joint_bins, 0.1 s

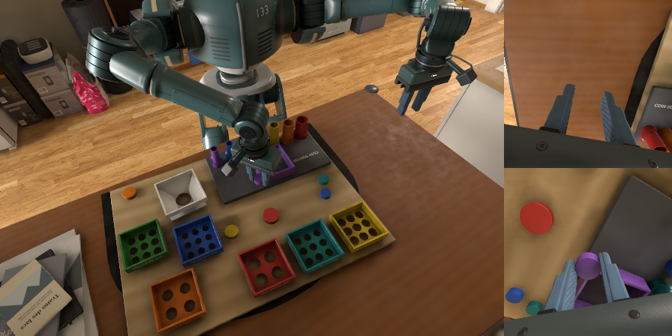R joints 111 15 -120 88 -63 66 -77, 468 -36 88, -5 5 -100, -65 -76 -1, 28. L joints 110 70 -96 103 -81 101 -141, 424 369 196, 1 1 -100, 10 -100 0, 33. Torso joints 335. Base. Camera 913 -119 683, -63 9 -77, 21 98 -5

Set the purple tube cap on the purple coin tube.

135 142 126 146 129 127 130 0 128 128 128 128 128 128 128 76 128 128 128 128
